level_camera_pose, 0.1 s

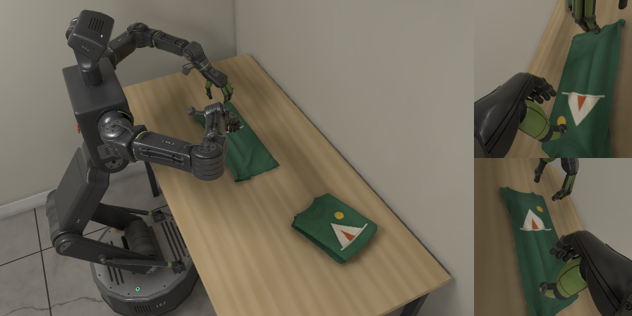R -84 1118 1244, 1 100 1, 30 -1 95, 55, tips 15 12 124, 21 82 125, 4 82 125, -13 83 122, -28 85 109. L -117 1114 1471, 1 100 0, -92 1 40, 56, tips 15 -12 124, 21 -82 125, 4 -82 126, -13 -82 122, -28 -85 109. Base. Camera 1261, -2 71 71, 100 3 0
R479779561501600501530499595055t500500500i500500500m500500500r500500500l500500500 L471779618501600500408501540056t500500500i500500500m500500500r500500500l500500500 B500500500

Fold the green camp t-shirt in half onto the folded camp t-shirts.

R477782565500600501518499598056m500501500r500501500l500501500 L476780616501600499414501550057m500499500l500499500
